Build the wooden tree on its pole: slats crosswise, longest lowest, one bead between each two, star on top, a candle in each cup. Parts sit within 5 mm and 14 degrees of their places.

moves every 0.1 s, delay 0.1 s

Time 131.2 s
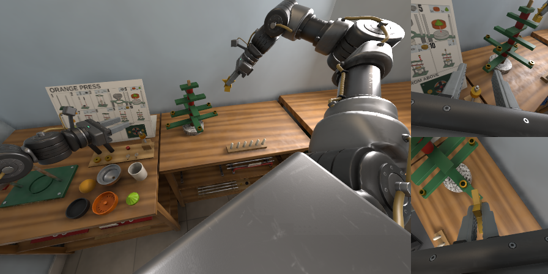C550 R519582410448585504507500600010e593528358 L418597357549531581586500448043e359577243

R446465478500476500500
R447466479500476500500e447467506
R450469479500477501500
R460475484499482501500
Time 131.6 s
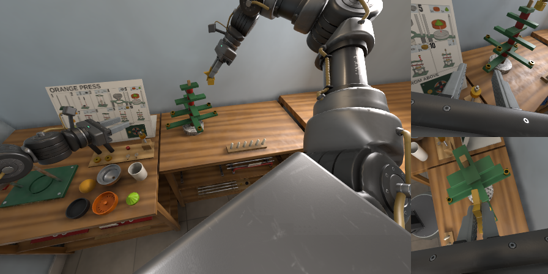C550 R500570403449585488477500597010e572515361 L418597357549531581586500448043e359577243

R472483488499488500500
R486491495500494500500
hold
R501499500
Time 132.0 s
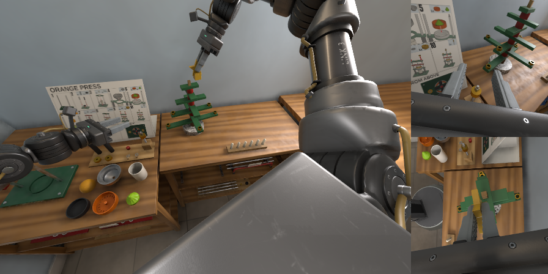C550 R490564399451585480463500593010e563511361 L418597357549531581586500448043e359577243

hold
hold
R491501499
R482503499
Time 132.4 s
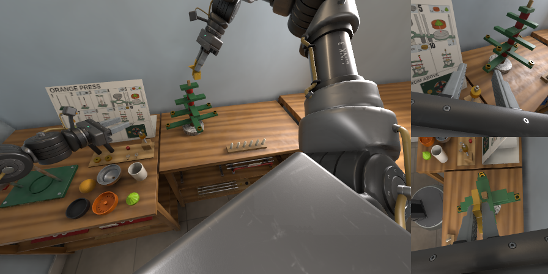C550 R490564399451585480463500593010e562511361 L418597357549531581586500448043e359577243

R478504499
R481505500
R488504500
R496504500
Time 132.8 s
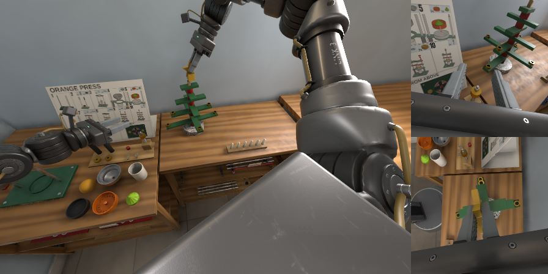C550 R482566399451585480463500593010e557512362 L418597357549531581586500448043e359577243

R500504499
R501505499
hold
hold
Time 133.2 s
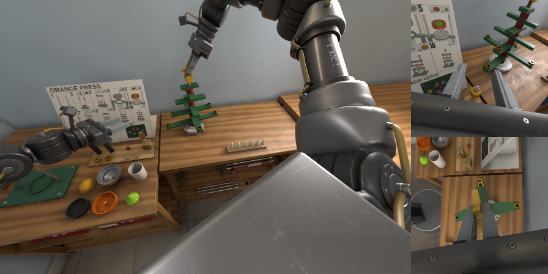C550 R482567398450585480463500593010e557514362 L418597357549531581586500448043e359577243

hold
hold
R501504501
R501508501
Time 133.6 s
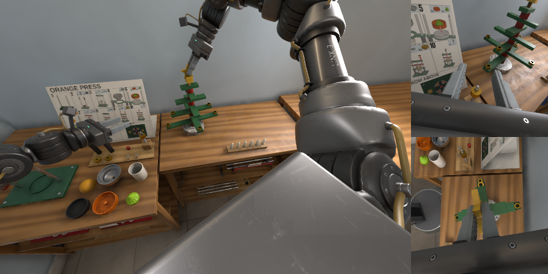C550 R482568398451585480463500593010e558514362 L418597357549531581586500448043e359577243

R501510500
R501508500
R501505500
hold
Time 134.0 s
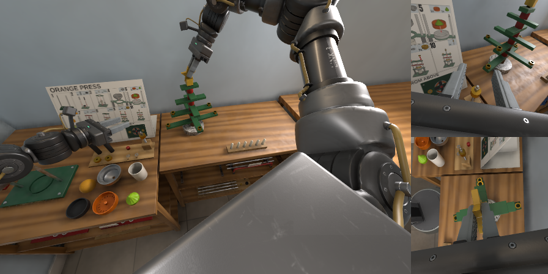C550 R482571399450585480463500593010e559516363 L418597357549531581586500448043e359577243

hold
hold
R501500500500500499513
hold
hold
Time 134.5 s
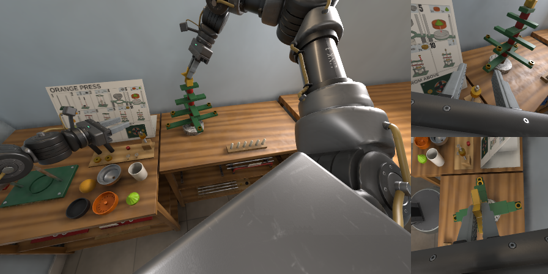C550 R482571399451585480463500593010e558516363 L418597357549531581586500448043e359577243

hold
hold
hold
R503494501
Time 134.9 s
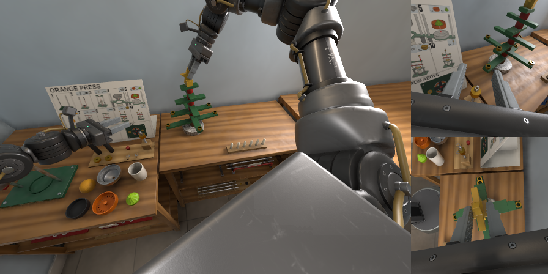C550 R482571399451585480463500593023e558515363 L418597357549531581586500448043e359577243

R510484504500501500500
R518479505501503499505
R525482505502507496500
R531497499502509493500e525490492
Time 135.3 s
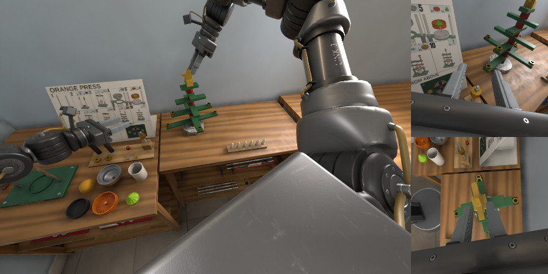C550 R488565400452586483467500594027e561511361 L418597357549531581586500448043e359577243

R535515491502510492500e538500494
R538531483502509493500e549513496
R540540478502509494500e553522496
R542544474501508494500
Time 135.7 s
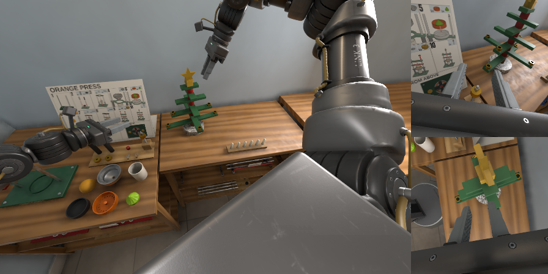C550 R504577393460591493481500598028e578515359 L418596357549531581586500448043e359577243

R541545471501508494500
R540546471500507494500
R539547471500507495500
R540547471500507495500
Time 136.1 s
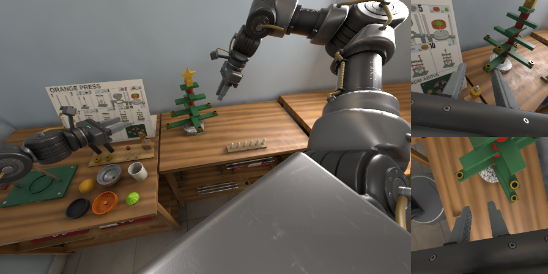C550 R519593384466594497490500600028e596526356 L418596357549531581586500448043e359577243

R540546471500507495500
R540546471500507494500
R540546471500507494500
R540546472500507494500
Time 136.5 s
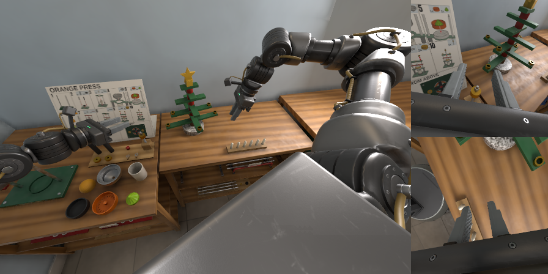C550 R534611372473596500500500600028e610538350 L418596357549531581586500448043e359577243

R539544473499506495500
R534538476499505496500
R525529481500504496500
R515517488500503497500
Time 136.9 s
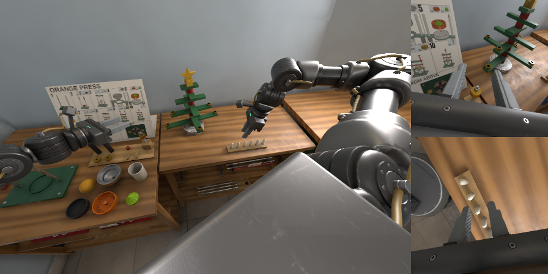C550 R548627363478598502508500600028e619547343 L418596357549531581586500448043e358577243

R506508494
hold
hold
hold
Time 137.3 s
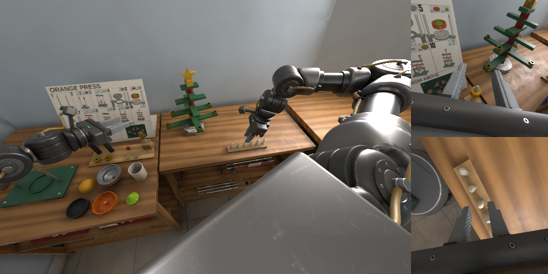C550 R549629361480598502509500600028e620548342 L418596357549531581586500448043e359577243

R500510501 L513503500500501500485
R500520501 L528507500500502500500
R500526500 L547513501500504500500
R500525501 L557515502500505500500
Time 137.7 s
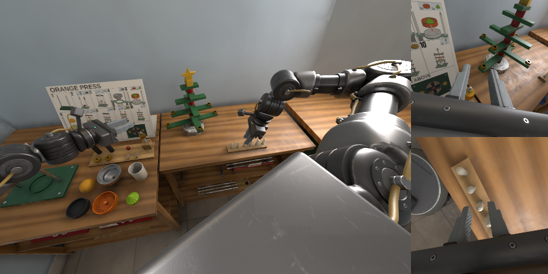C550 R549635361480598502509500600028e619549343 L428599357551531580584500446028e361579247

R500520500 L565517501500506500500
R500514500500500501479 L566517501500505500500
L566518501500505500500
R500500500 L566517501500505500500
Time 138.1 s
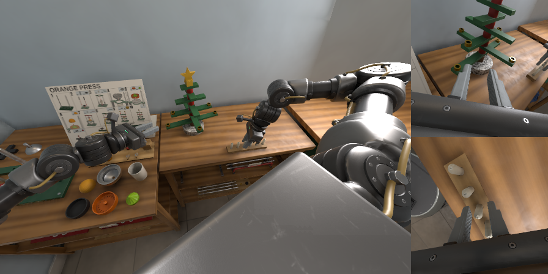C550 R550641361479598501509500600018e618551344 L454606358557531576580500440028e372587258

R499488500 L565517501500506500500
R499479501 L565517501500506500500e536516528
R494477508 L565518501500505500500e539515527
R489481517500500500496 L566517501500505500500
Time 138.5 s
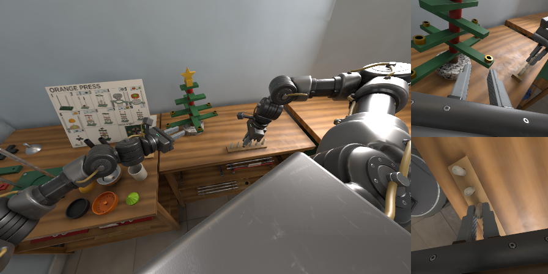C550 R549635363479598502509500600011e618550344 L480613359563531571575500434028e386594270

R479485531 L566517501500505500500
R473486542 L564517501500505500500
R467486549 L565517501500506500500
R467485550 L564517501500506500500
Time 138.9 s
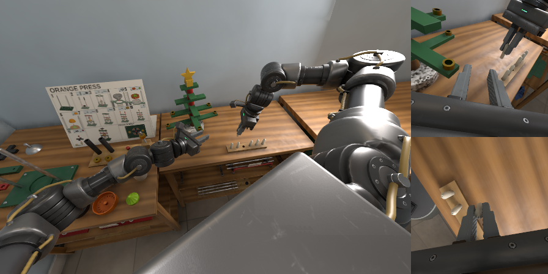C550 R539629377479598501509501600011e607544353 L506620359568531566570500428028e405600279

R466485551 L563516500500505500500
R466484552 L560516500500505500500
R467485550 L548512500
R470486546 L532509500500502500500
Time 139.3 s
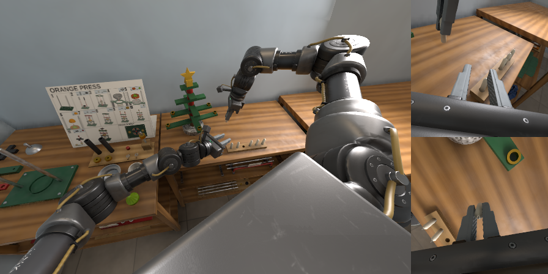C550 R524623400479598501509501600011e588540362 L531627359572531562565500424028e424603284

R476489537 L517504500
R482491526 L505502500500501500500
R491496513 L500500499
hold
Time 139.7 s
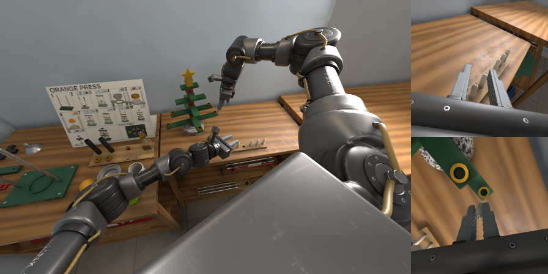C550 R518620409479598501509501600011e576538367 L534627359573531561564500423028e429604285

hold
hold
hold
R494500503 L500510501
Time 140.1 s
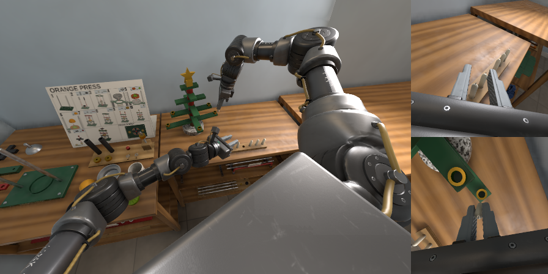C550 R518620409479598502509500600011e576538367 L534627359573531561564500423028e428604285

R489501505 L500520501501500500500
R488504505500500499500 L501527500
R492506504 L500525500
R496506502 L500520499
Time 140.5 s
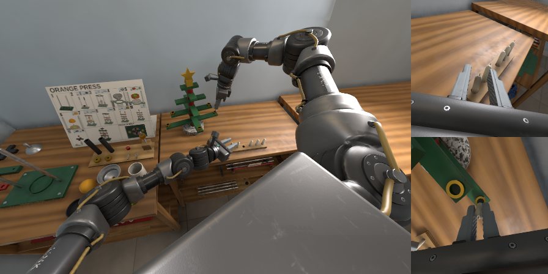C550 R514622411480598501509500600011e571538368 L534636360573531561564500423028e431607282

R500504500 L500513500500500500479
R501504499 L500507500
R500505500
R500508500
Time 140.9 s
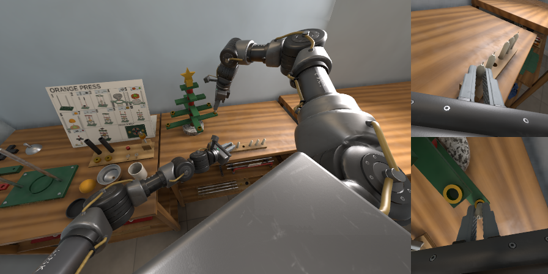C550 R514623411480598502509500600011e570539368 L534640360573531561564500423011e432609282

R501509501
R501510500
R501511500 L500500500500500500496
R501512500
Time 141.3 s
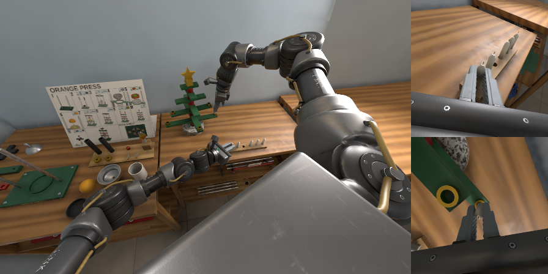C550 R514627412479598502509500600011e570541369 L534640360573531561564500423011e432609282

R501511500
R501509500
R501507501
hold
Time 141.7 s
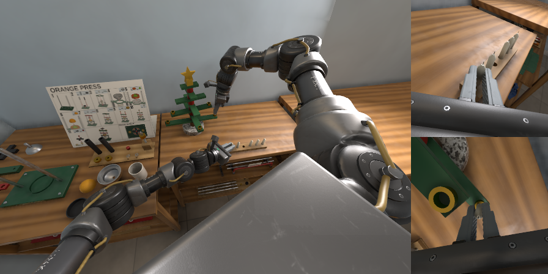C550 R514629412479598502509500600011e570543369 L534640360573530561564500423011e432609282

hold
hold
R502498500
R501492500 L500501501
R501488500
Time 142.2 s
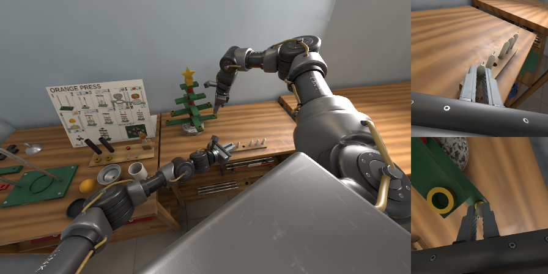C550 R514628411479598502509500600011e570542369 L534640360573530561564500423011e432609282

R501487500500500500510
R500491500500500500509
hold
hold
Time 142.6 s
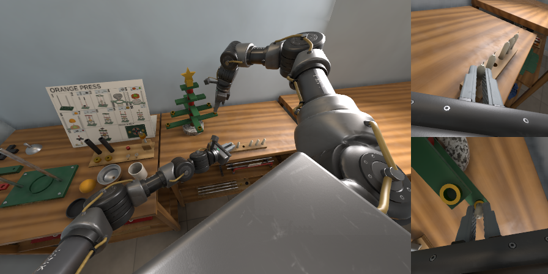C550 R514625412479598502509500600020e570541368 L534640360573530561564500423011e432609282

R500498500 L500499500
R501487500e502490498 L500489500
R503477498501500501508e507484496 L498479500500499500500
R510478491501500504500 L490477499500496500500
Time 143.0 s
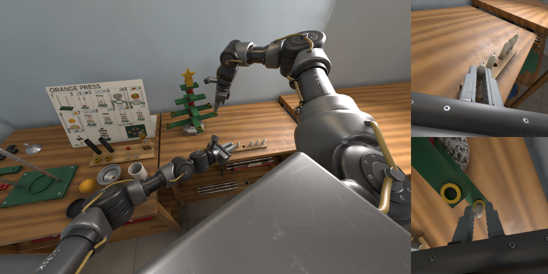C550 R514622411479598502509500600020e571537367 L534637360573531561564500423011e431607282

R520487482501500508500 L478482498500492500500
R534499473501500513500 L462486497500485500500
R544507466501500517500 L447488498500479500500
R550511462501500520500 L438488499500475500500
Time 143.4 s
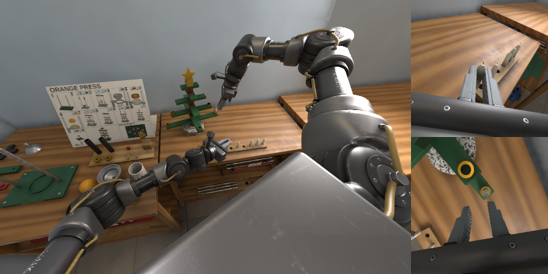C550 R524618404467594504509500600028e596541359 L523630359564531571574500433011e420609279

R551510460502500520500 L433487502500473500500
R550509460502500520500 L432487508500472500500
R551510460501500520500 L431488514500471500500
R552510460501500520500 L432488521500471500500
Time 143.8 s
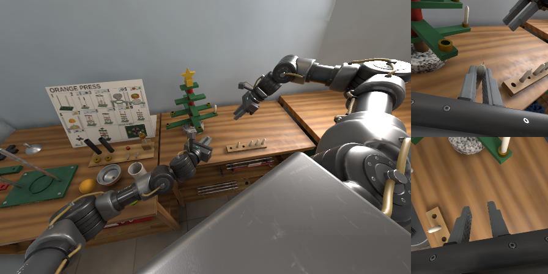C550 R543622388443582506510499600028e627554335 L497625361534531589593500464011e411612273

R551509460501499520500e543525429 L436488525500472500500
R550508461502499520500e534523432 L439488530501473500500
R546508464502500519500e524519439 L445489530501475500500
R539507470501500515500e515511452 L455491526500480500500
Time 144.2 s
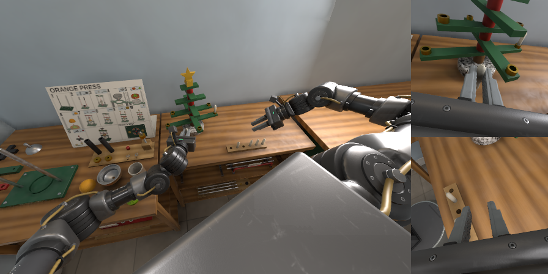C550 R566626371421561508509499600028e641562307 L470620372496531595600500504011e410608276

R526504480501500510500 L470493517500486500500
R514503489500500505500 L483497509500492500500
hold
L499500501
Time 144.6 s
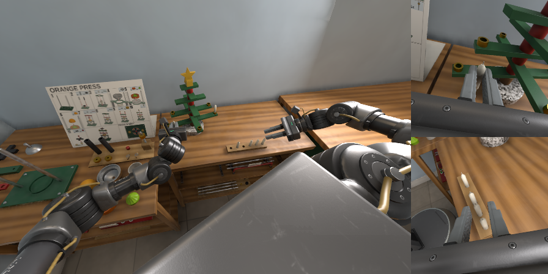C550 R573627365416553508510499600028e643564299 L461618377484531594599499517011e412605279

hold
R500500500
R500506500 L498500503
R499515500 L492500507
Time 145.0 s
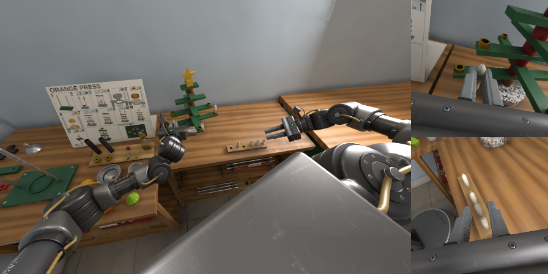C550 R573629365416553508510500600028e643564300 L461618378484531594599500517011e412605279

R499523500 L486500512
R499526501 L481501516
R500523501 L480500517
R500517500e497506507 L481500516e499504496
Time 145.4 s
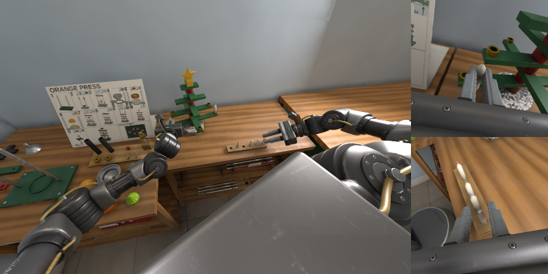C550 R573637366416553508509500600028e642565303 L455619383484531594599500517011e411607277

R500510499500500500479e498505503 L484501513e500503497
Re499503501 L489503509e500502498
L493504505e500501500
L497505502
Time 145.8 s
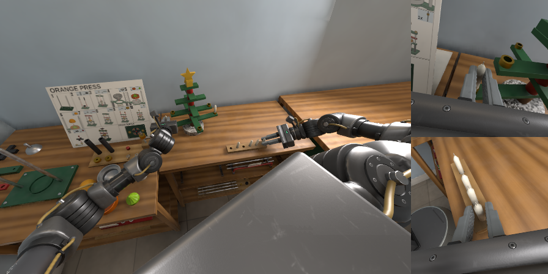C550 R573640366416553508509500600011e642567304 L450620387484531594599499517011e411608276

L499505500
L500505500
R500500500500500500496 L500506500
L500509499
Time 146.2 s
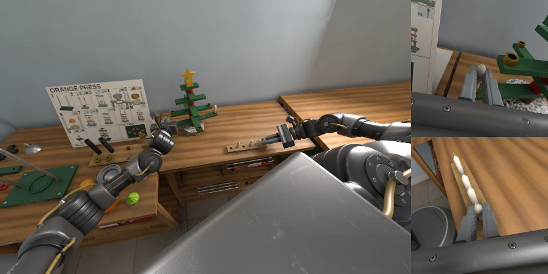C550 R573640366416553508509500600011e642567304 L450622388484531594599500517011e411608276

L500511499
L500512499
L500511500
L500511500500500501500
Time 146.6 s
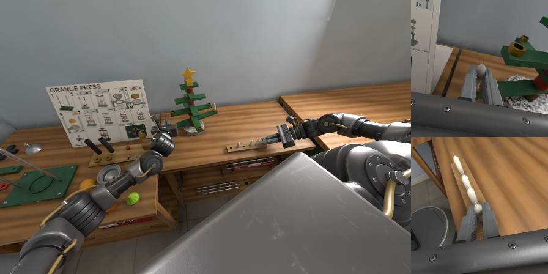C550 R573640366416553508509500600011e641567304 L450626387484531594599499517011e412609275

L500510500
L500509500
L500508500
hold
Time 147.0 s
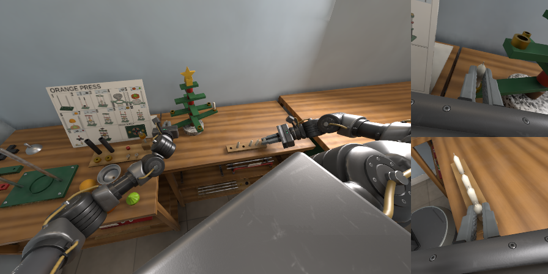C550 R573640366416553508509500600011e641567304 L450628387484530594599500517011e412610275

hold
hold
L499498500
R499500501 L500492500
L500487500
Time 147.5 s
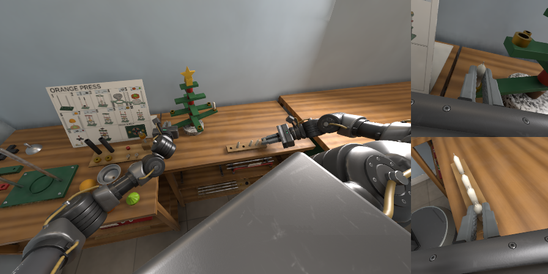C550 R573640366416553508509500600011e641567304 L450627387484530594599500517011e412610275

L500487500500500500510
L500491500500500499509
hold
hold
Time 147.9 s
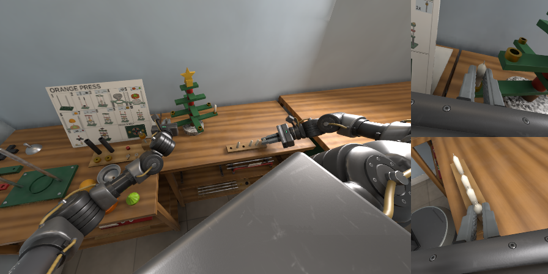C550 R573640366416553508509500600011e641567304 L450623387484531594599500517021e411608276

R500498500 L500499498
R500488500 L502496489
R498476500 L504494478
R488471505 L506495467
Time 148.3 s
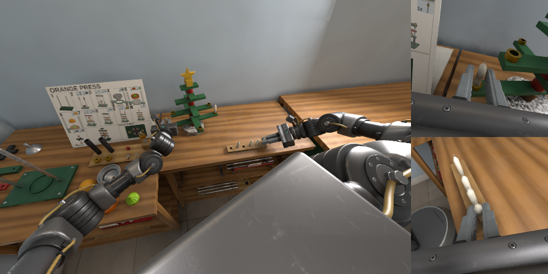C550 R573637366416553508509500600011e642565302 L450622384484531594599500517020e409609274

R476472511 L506499461e484499493
R460473516 L505503465e488499495
R449472517 L503505474
R441472513 L502503486
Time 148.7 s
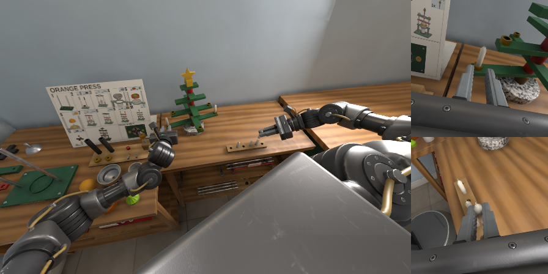C550 R562626370416553508509500600011e640564308 L453622371484531594599500517020e404608273

R439475508
R437479500500500500500
R436482494 L500500500
R436486488
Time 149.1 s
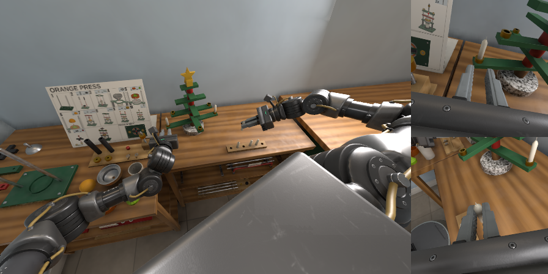C550 R537617373416554508509500600011e635560322 L453622369484531594599500517020e403607273

R436488484
R437490482
R441491482
R453493485e470492534
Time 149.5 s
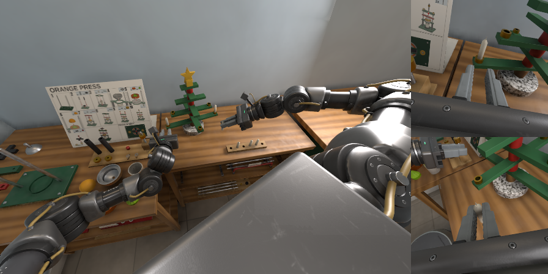C550 R512612367416553508509500600011e623553339 L453622369484531594599500517020e403607273

R467495490e478497523 Le499502500
R483497495
hold
hold
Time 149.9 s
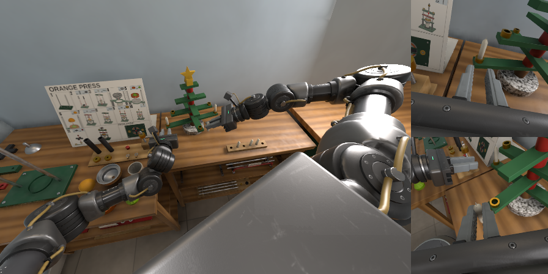C550 R500609363416553508509500600011e617552345 L453622369484531594599500517020e403607273

hold
hold
R494501506
R487501512
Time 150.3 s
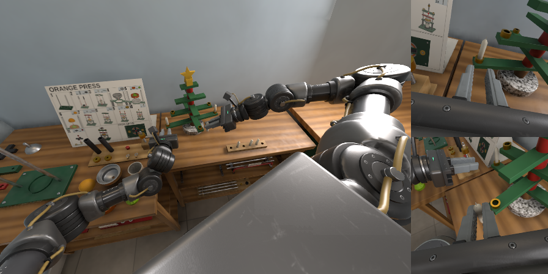C550 R499609365416553508509500600011e616552346 L453622369484531594599500517020e403607273

R482501517
R481501518
R485502514
R490504509
